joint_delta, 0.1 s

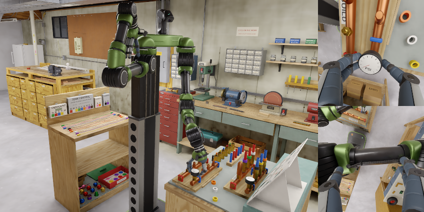R joints 69 80 130 1 110 -1, 144 -381 1643, 0 0 -100, 39 -92 0, 126, tips 0 -75 146, 12 74 147, -12 74 147. L joints -49 30 56 -25 -69 -123, 479 -197 978, -18 0 -98, 98 6 -18, 44, tips 0 31 145, 12 -29 146, -12 -30 146. Torso joints 839. Base. Camera 1121 -1327 1733, -61 74 -27, 77 64 3

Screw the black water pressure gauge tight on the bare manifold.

R501500500501500499500 L513478537639595147486t500483495i500511497m500512497 B500500500
